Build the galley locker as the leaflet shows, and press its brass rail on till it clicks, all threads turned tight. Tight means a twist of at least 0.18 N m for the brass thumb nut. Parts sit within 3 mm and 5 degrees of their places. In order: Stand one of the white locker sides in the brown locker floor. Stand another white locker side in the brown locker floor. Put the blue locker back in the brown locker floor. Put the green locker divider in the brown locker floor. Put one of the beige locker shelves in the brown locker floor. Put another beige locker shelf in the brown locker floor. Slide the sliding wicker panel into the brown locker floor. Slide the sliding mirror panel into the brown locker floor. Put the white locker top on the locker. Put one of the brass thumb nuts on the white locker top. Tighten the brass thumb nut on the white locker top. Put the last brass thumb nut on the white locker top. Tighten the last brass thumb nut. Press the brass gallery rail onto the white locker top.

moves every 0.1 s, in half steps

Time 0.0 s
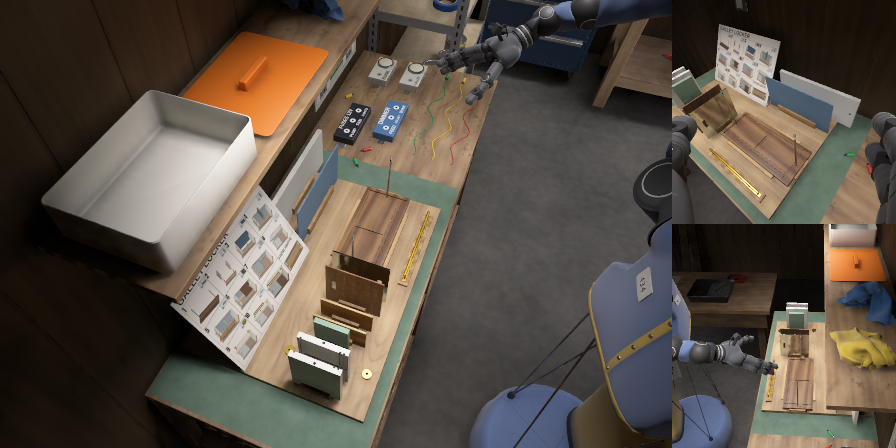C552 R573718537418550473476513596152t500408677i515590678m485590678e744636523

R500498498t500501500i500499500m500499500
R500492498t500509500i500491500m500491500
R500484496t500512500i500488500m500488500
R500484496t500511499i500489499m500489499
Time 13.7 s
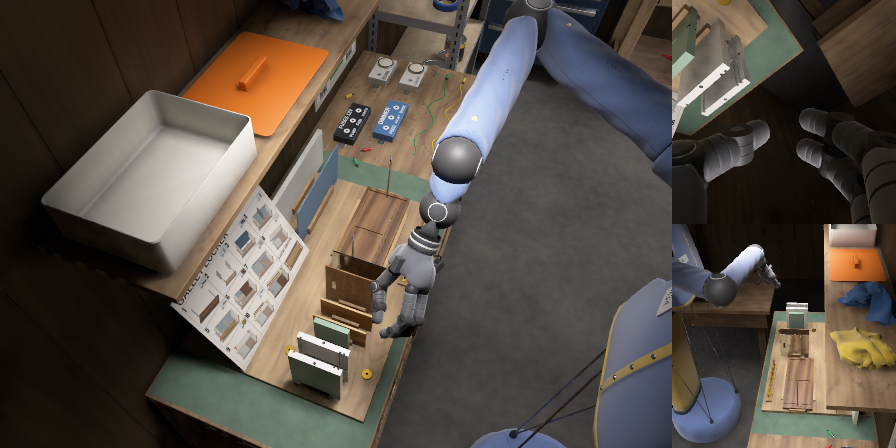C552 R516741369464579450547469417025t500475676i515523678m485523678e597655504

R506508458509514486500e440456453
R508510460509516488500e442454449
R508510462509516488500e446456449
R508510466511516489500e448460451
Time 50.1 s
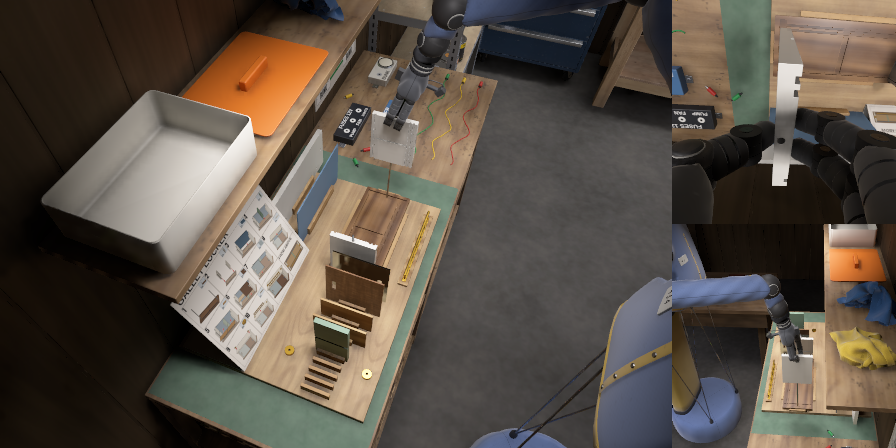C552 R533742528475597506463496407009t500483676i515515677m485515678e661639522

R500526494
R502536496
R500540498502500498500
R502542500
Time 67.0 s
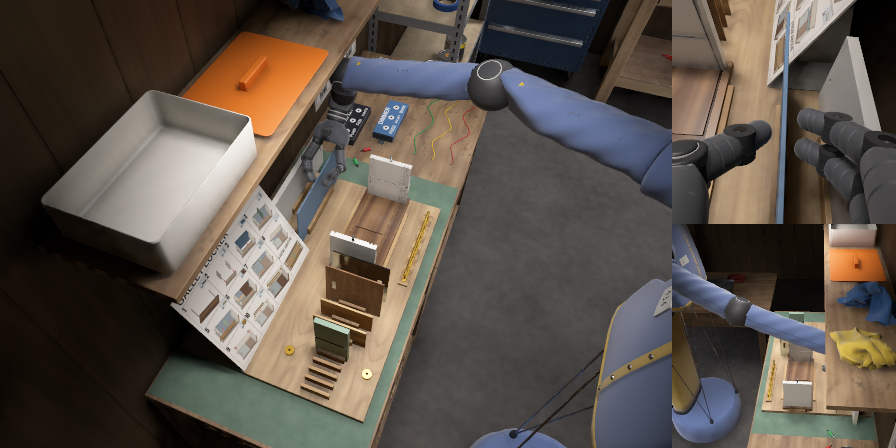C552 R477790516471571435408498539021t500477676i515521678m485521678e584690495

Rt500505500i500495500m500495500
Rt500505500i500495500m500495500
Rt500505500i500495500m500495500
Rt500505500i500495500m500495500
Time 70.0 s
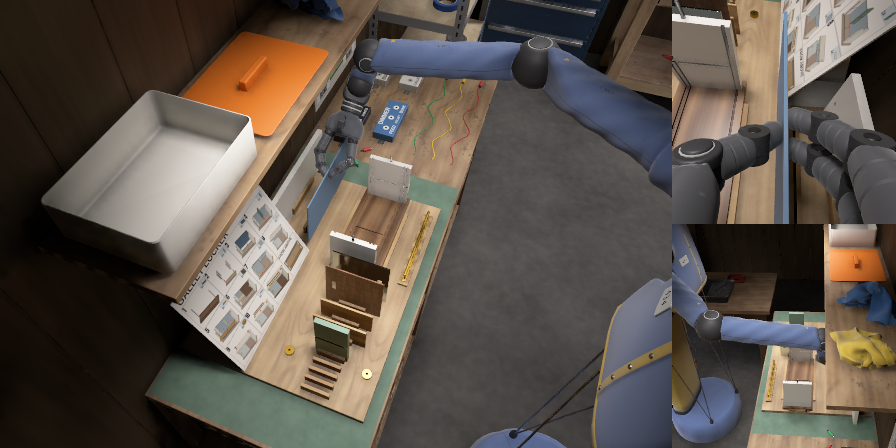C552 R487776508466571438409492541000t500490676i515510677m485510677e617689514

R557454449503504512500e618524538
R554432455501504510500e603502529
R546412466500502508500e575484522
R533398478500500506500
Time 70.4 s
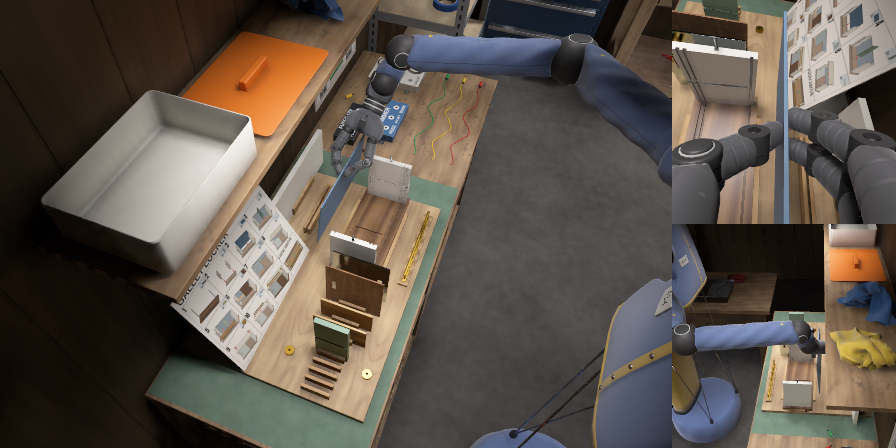C552 R498763500459570442412484544000t500490676i515510677m485510677e641690522

R523398485500498506500
R521406489500498504500
R518422491
R517438489498498498500
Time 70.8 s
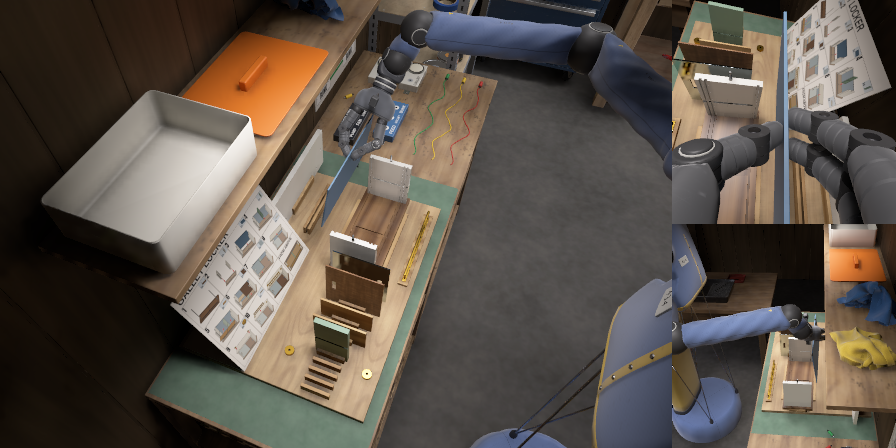C552 R502744498457569442412481544000t500490676i515510677m485510677e648684524

R515466489498500492500
R513488489497500486500
R509506486497500484500
R507510488497498486500
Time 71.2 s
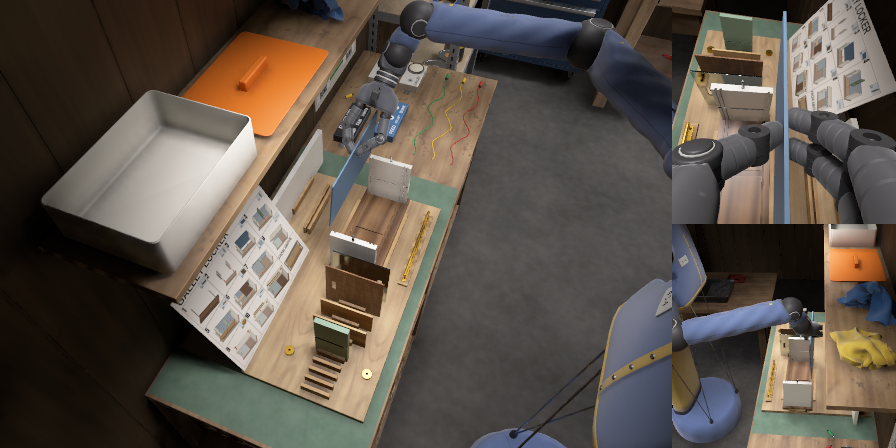C552 R505741497462571441411489544000t500490676i515510677m485510677e645681523

R504506492499498490500e472492495
Re484488497
R504496496500500498500
hold
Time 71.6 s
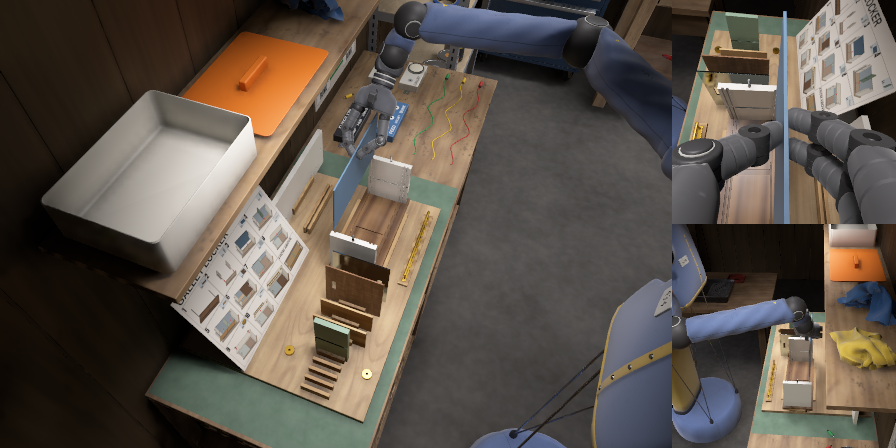C552 R505742496466572440410494544000t500490676i515510677m485510677e643680523

hold
hold
hold
hold
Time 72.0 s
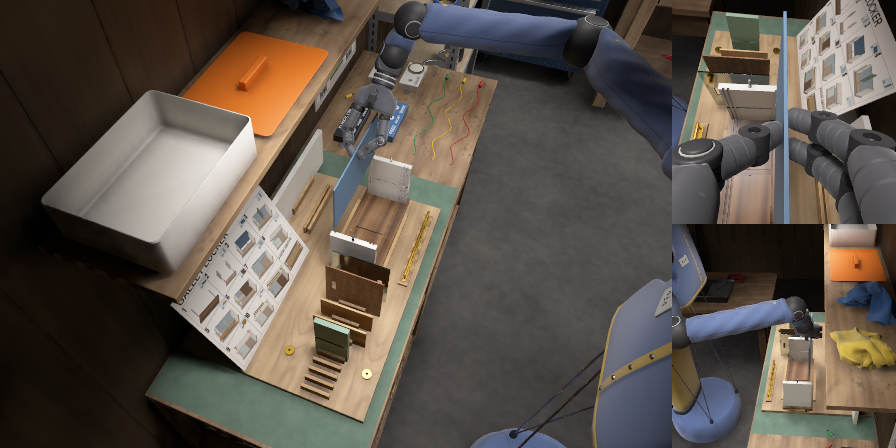C552 R505742496466572440410494544000t500490676i515510677m485510677e643680523

R500496498
R498498498
hold
hold
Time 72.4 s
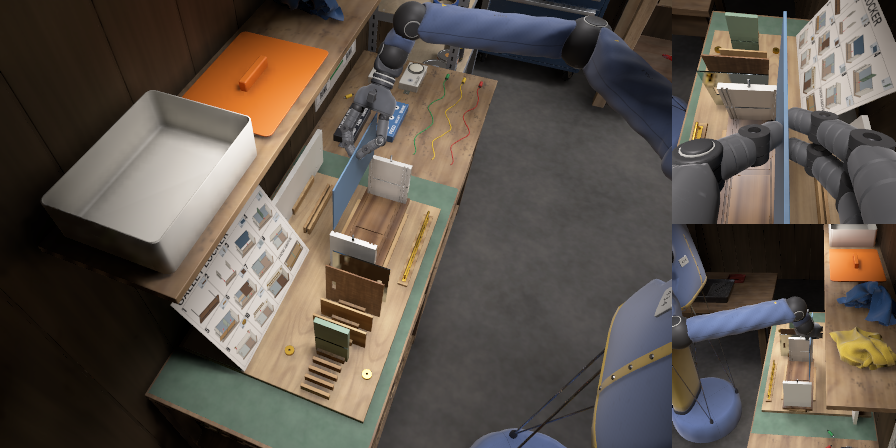C552 R505743496466572440410494544000t500490676i515510677m485510677e642680523

hold
R500496496500498498500
R500496498e478486495
R500496498500498498500e482486499
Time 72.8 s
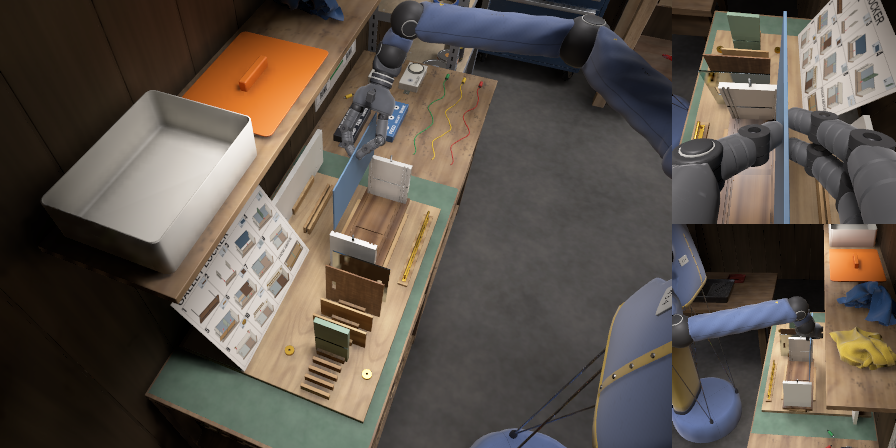C552 R505743497467572439410495543000t500490676i515510677m485510677e641679523

hold
hold
hold
hold
hold
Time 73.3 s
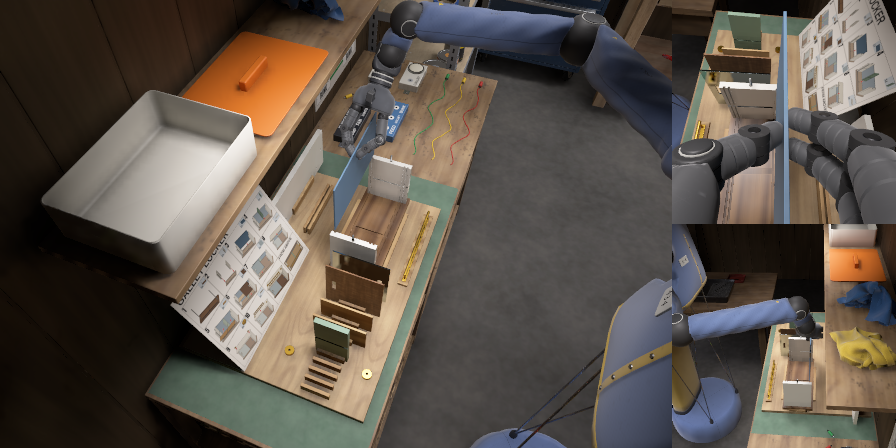C552 R505743497468573439410495543000t500490676i515510677m485510677e641678523

hold
R500500494
R500504494500498500500
R500504494
R500502496
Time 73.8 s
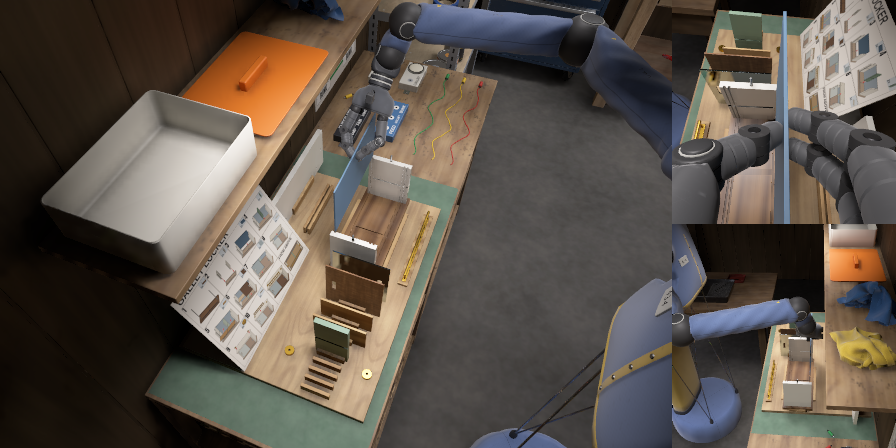C552 R504744496468572439409495542000t500490676i515510677m485510677e640678522

hold
R502500498
hold
R502498496
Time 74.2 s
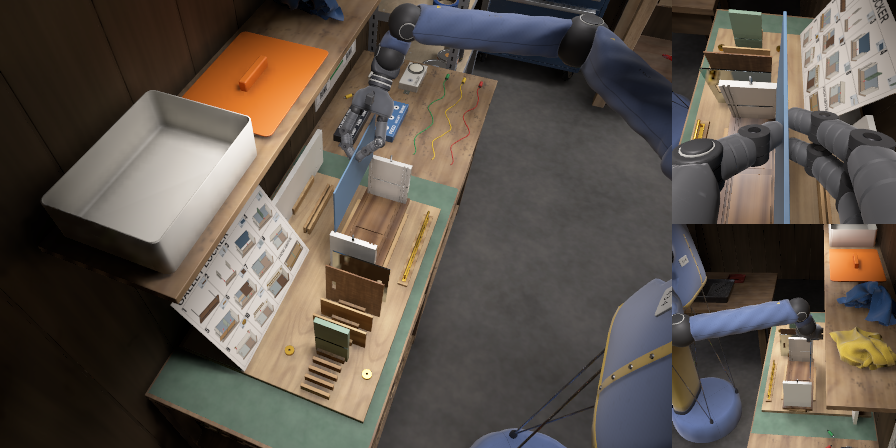C552 R504745496468572439409495542000t500490676i515510677m485510677e640678522

R502498496
R502498496500502500500
R500498494
R500498494500502500500
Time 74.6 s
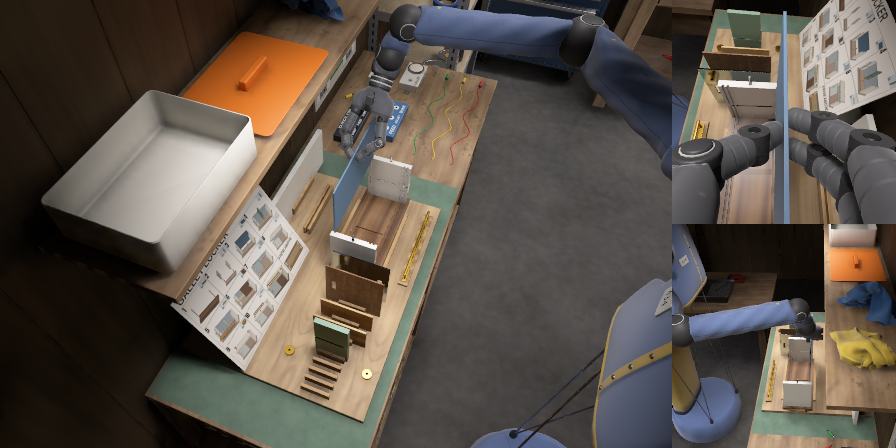C552 R504745496468572439410496543000t500490676i515510677m485510677e640679523

R500500492500500500500
R500500492500498500500
hold
R500498496
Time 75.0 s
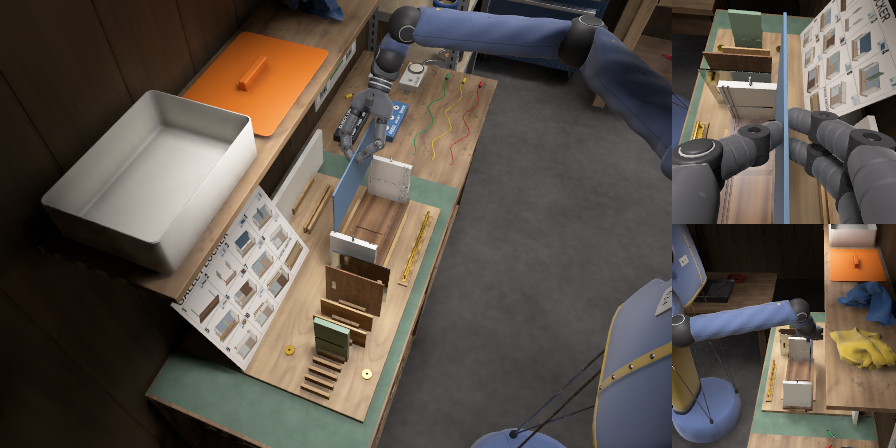C552 R504746495468572439409496542000t500490676i515510677m485510677e640679522

R502500496
hold
R502498496
R500498496500498500500
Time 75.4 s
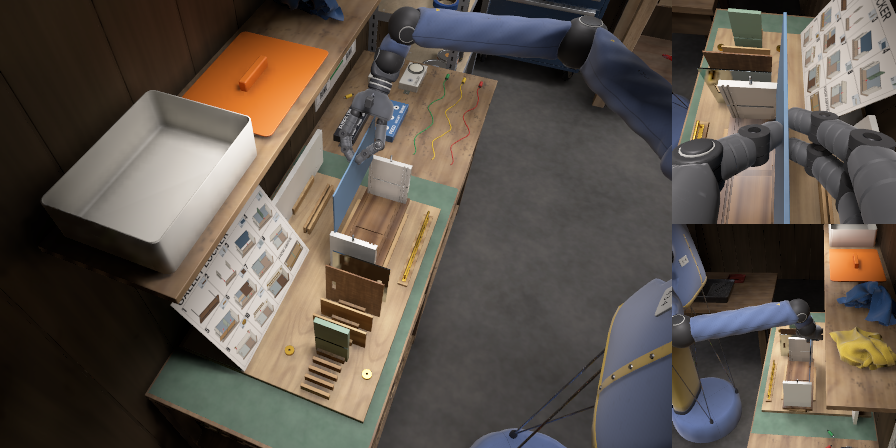C552 R504746495468572439409496542000t500490676i515510677m485510677e640679522

hold
R500498496
R502500496500502500500
R502500496500504500500
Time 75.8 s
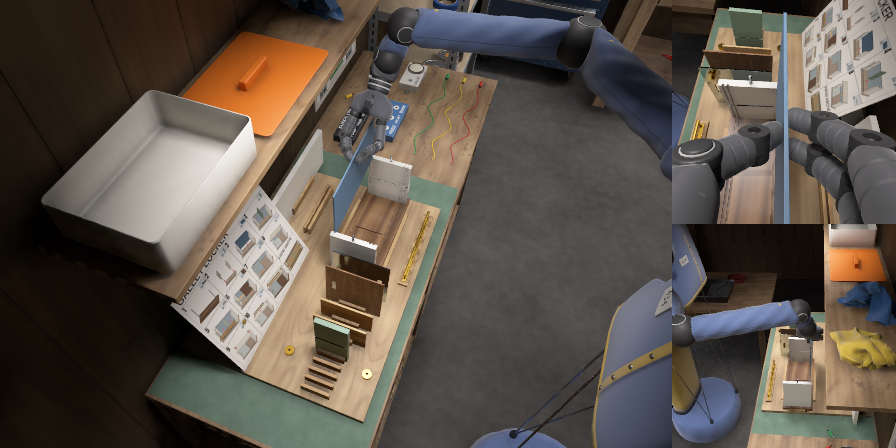C552 R504747495469572439409496542000t500490676i515510677m485510677e639680522

hold
R502498496
hold
R502500498500498500500
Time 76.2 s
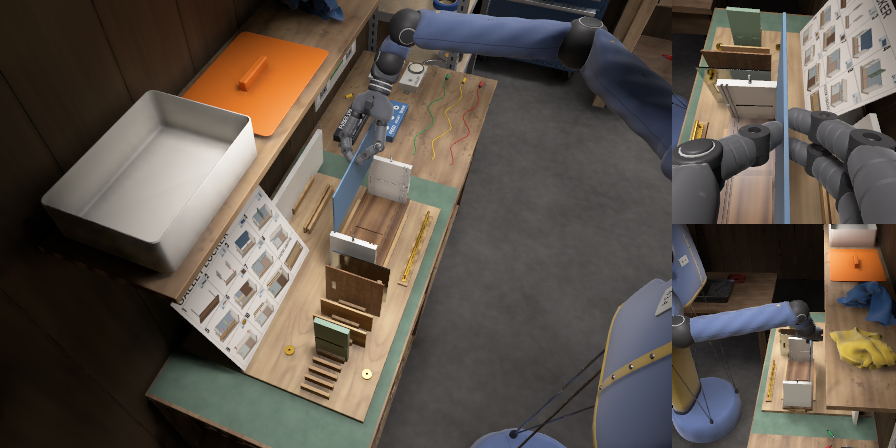C552 R504748495468572439410496543000t500490676i515510677m485510677e640680522

Rt500524487i500479490m500479490
hold
hold
hold
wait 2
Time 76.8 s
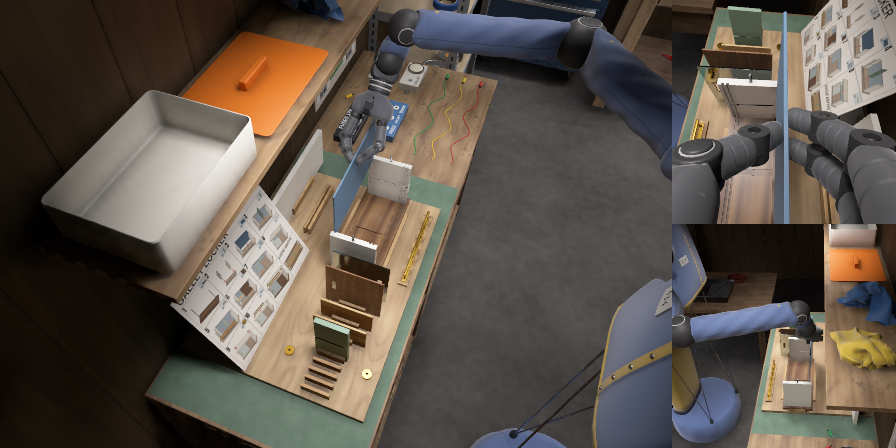C552 R504748496468572439409496542000t500490676i515510677m485510677e640680522

hold
R502498496
R502502498500500502500
R502506502
R504506502498502502500
